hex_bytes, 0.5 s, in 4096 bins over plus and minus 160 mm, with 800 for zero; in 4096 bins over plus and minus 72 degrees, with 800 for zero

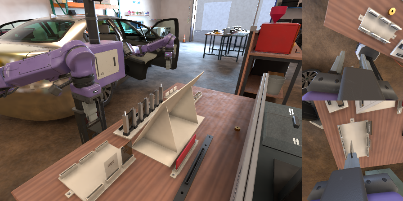R -211 310 492, 2 100 1, 84 -1 -54, 3. L 139 355 1302, 0 100 0, -33 0 -94, 46. Base. Camera 537, 0 45 89, 100 1 0

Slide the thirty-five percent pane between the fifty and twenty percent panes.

D9268A80580681A7E1FFF800800800800800800836800800800
